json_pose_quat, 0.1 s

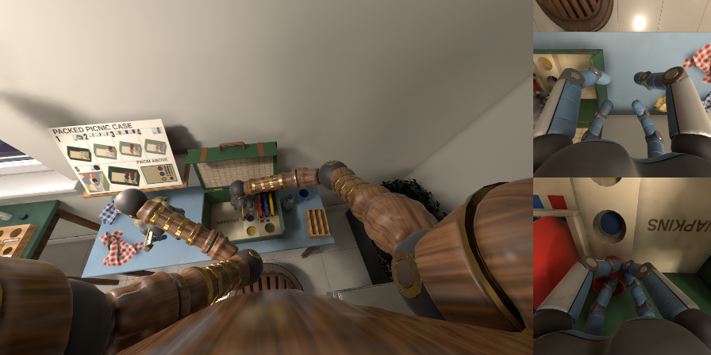R 556 64 87, 15 -2 -99, 69 72 9, 8, tips 0 -16 178, 6 -2 178, 1 12 180, -15 0 179. L 389 376 298, 0 0 -100, -71 71 0, 65, tips 0 42 179, 42 0 179, 0 -42 179, -42 0 179. Base. Camera 106 -9 1083, 53 -7 -84, -13 -99 0
{"right": {"position": [0.556, 0.064, 0.087], "rotation": [0.074, 0.374, 0.924, 0.021], "gripper": 0.008, "thumb": [0.000, -0.016, 0.178], "index": [0.006, -0.002, 0.178], "middle": [0.001, 0.012, 0.180], "ring": [-0.015, 0.000, 0.179]}, "left": {"position": [0.389, 0.376, 0.298], "rotation": [0.000, 0.384, -0.923, -0.002], "gripper": 0.065, "thumb": [0.000, 0.042, 0.179], "index": [0.042, 0.000, 0.179], "middle": [0.000, -0.042, 0.179], "ring": [-0.042, 0.000, 0.179]}, "base": [0.000, 0.000, 0.000]}

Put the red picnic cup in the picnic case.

{"right": {"position": [0.556, 0.065, 0.084], "rotation": [0.075, 0.374, 0.924, 0.021], "gripper": 0.000, "thumb": [0.000, -0.010, 0.175], "index": [-0.005, 0.000, 0.171], "middle": [0.000, -0.002, 0.172], "ring": [-0.003, -0.001, 0.172]}, "left": {"middle": [0.000, -0.043, 0.179], "ring": [-0.043, 0.000, 0.179]}}
